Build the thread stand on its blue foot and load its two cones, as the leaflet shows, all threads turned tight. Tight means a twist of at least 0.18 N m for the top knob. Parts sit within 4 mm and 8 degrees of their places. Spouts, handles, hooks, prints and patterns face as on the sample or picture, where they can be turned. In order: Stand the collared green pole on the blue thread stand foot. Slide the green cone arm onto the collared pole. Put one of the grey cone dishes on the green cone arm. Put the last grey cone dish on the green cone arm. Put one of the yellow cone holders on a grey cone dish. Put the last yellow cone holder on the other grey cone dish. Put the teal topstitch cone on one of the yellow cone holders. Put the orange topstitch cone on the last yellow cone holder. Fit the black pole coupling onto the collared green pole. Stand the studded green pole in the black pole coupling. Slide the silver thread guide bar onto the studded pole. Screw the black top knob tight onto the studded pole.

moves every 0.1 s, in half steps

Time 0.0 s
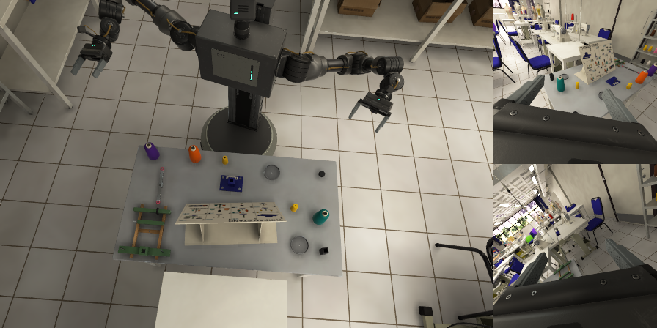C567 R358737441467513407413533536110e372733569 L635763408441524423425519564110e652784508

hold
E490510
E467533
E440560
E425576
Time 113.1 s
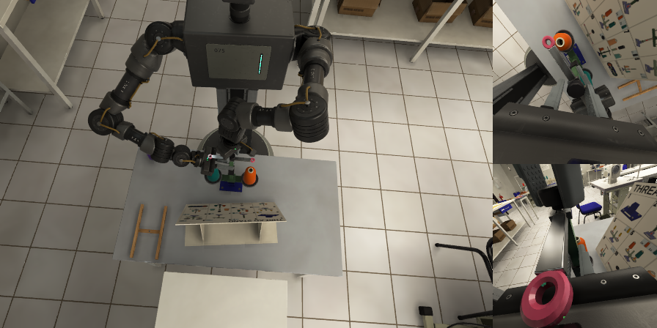C567 R502791372596528493492500400015e381752402 L500771373500600500433500425040e553674358

L500500500500386500500
L500500500500386500500e504514496
L502500502500386500500
L500498502500388500500e498490502
L500500502500390500500e494486504
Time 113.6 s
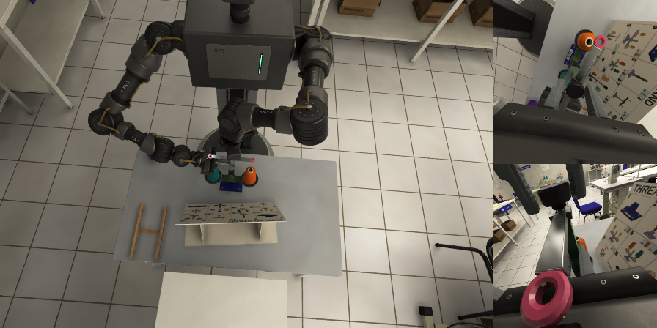C567 R502791372596528493492500400015e381752402 L500770373499600499525500403040e554677357

L500500500500408500500
L500500500502432500487
L500500500502464500500
L502500500500490500500
L500498502498520500500
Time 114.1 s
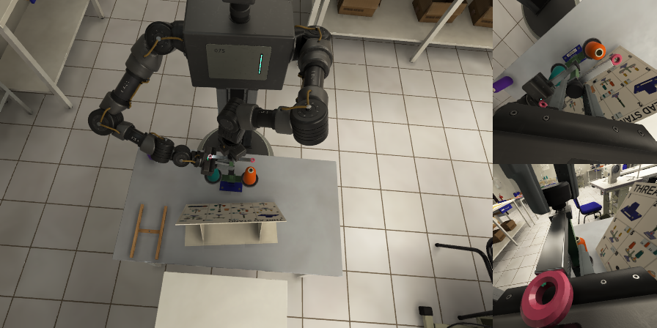C567 R503791372596528493492500400015e381752402 L500771373500600500560500420030e553677357

L500498502500548500500
L500500500500580500500e496484504
L500500500500604500500
L500500502498616500500
L500500502498620500500
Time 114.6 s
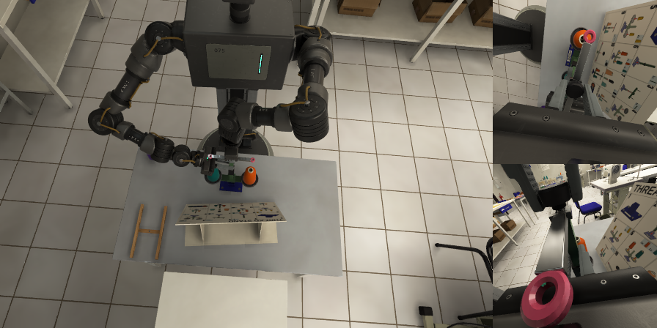C567 R502791373596528493493500400015e381752402 L500771373500600500486500401030e553674358

L500500500500620500500e492480507
L500500500500620500500
L500500502498620500500
L500500502498620500500
L500500502500620500500e493480509
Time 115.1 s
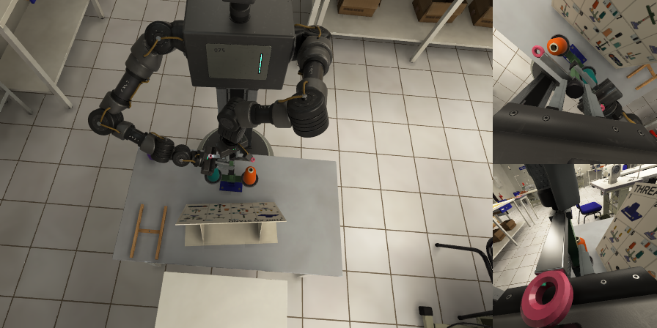C567 R503791373596528493493499400015e381752402 L500771373500600500412500453030e551670359

L500500502500620500500
L502500502500620500500
L502500502500620500500
L502500502500620500500e491478509
L502500502500620500500
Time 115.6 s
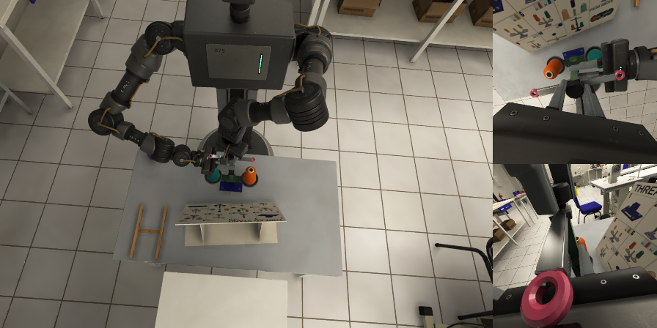C567 R503791373596528493493500400015e381752401 L500771373500600500420500560030e549665362

L500500502500620500500
L500500502500620500500
L502500502500622500500e491480511
L502500500500620500500
L502500502498620500500
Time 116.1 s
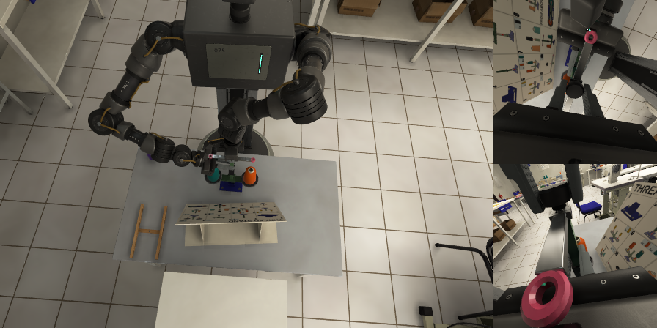C567 R503791373596528493493500400015e381752401 L500771373500600500501500600030e546660364

L502500500498620500500
L502500500500620500500e489482513
L502500500500620500500e500496502
L502500500498620500500
L502500500498620500500
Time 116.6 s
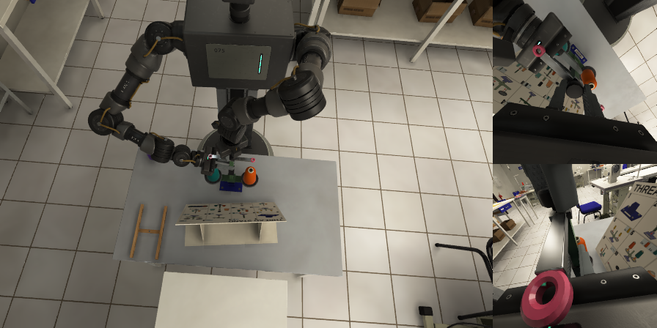C567 R503791372596528493492500400015e381752401 L500771373500600500587500549030e545658365

L502500500500620500500
L500500500500614500500
L500500500500588500500
L500500500500556500500
L502500500500528500500
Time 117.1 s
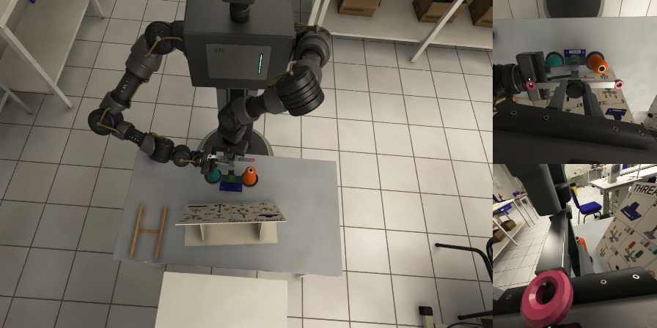C567 R502791372596528493492500400015e381752402 L500771373500600500594500466030e543656367

hold
hold
hold
L500500500500494500510
L500500500500486500509
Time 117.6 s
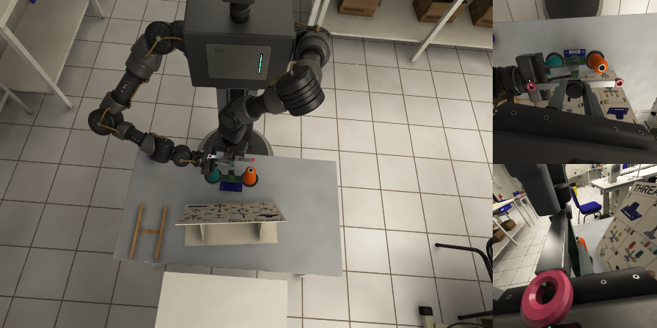C567 R503791372596528493492500400015e381752401 L500771373500600500594500465031e543656367

R498500500500498498500 L500498500500462500500
L500498502500436500500
R500500500 L500498502500410500500
L500500500500396500500e508510493
L500500500500390500500
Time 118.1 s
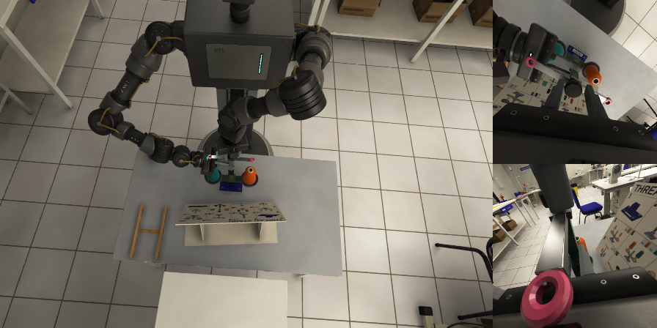C567 R502791372596528494493500400015e381752401 L500771373500600500594500533039e545658366

L500500500500386500500
L498498500500386500500
L500498498500386500500
L500498500500386500500e509512491
L500500500500386500500
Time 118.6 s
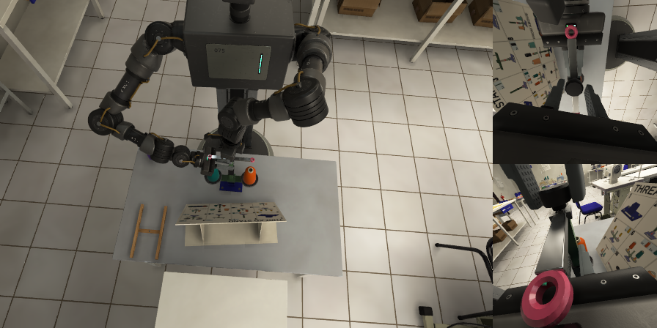C567 R502791372596527494493500400015e381752401 L500770373500600500524500597039e548662363

L500500500500386500500
L500500500500388500500e508514493
L500498500500386500500
L500498500500386500500
L500500502500386500500
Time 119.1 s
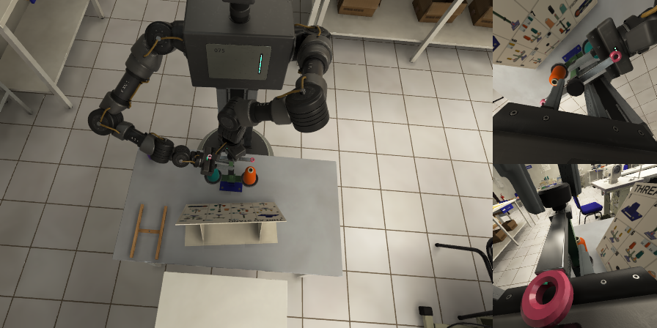C567 R502791372596527494493500400015e381752401 L500770373500600500440500580039e550666361

L500500500500386500500e506514494
L500500500500386500500
L500500500500386500500
L500500500500386500500
L500500500500386500500e504512496
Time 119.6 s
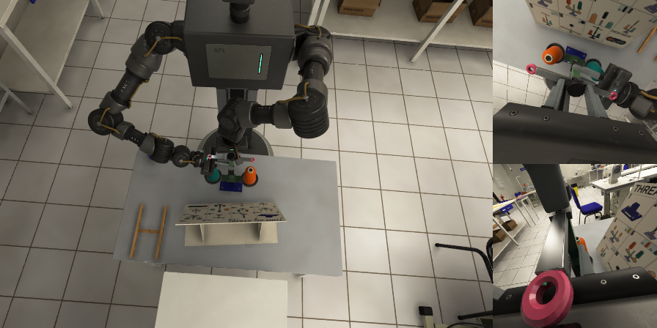C567 R502791372596527494493500400015e381752401 L500770373500600500401500484039e552670359

L500500500500386500500
L500500502500388500500
L500500500500388500500
L500500500500386500500
L502500500500384500500e504512496
